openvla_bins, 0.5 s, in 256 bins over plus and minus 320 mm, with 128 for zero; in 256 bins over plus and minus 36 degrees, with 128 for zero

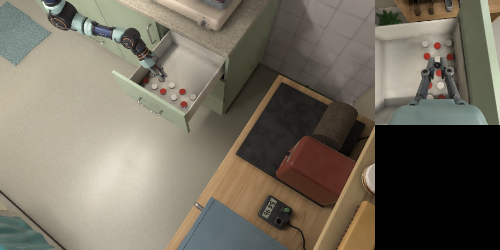R -123 -239 1323, 55 62 56, -62 75 -23, 13. Base. Camera 1337, -8 -36 -93

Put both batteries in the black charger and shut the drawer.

150 144 89 129 134 144 0 128 128 128
